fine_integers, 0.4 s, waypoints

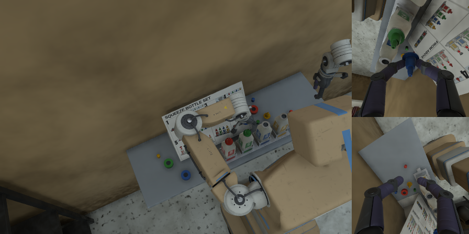R 333 -298 1061, 0 0 -100, -87 50 0, 27, tips 0 -22 146, 0 22 147. L 363 34 1022, 18 -29 -94, 85 53 0, 18, tips 0 18 146, 0 -16 147. Base. Camera -113 416 2286, 45 -7 -89, -40 -91 -13
33307,-29833,106059,-15740,27173,-27,2691,0,-2189,14630,0,2162,14688,36269,3370,102231,13737,24766,-2428,1785,0,1801,14636,0,-1645,14702,0,0,0

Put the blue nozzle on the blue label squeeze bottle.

33334,-29754,106029,-15675,27115,-20,2719,0,-2198,14628,0,2186,14699,32474,-4358,101431,14046,24534,-2517,298,0,1366,14446,0,-1043,14503,28,-21,-8
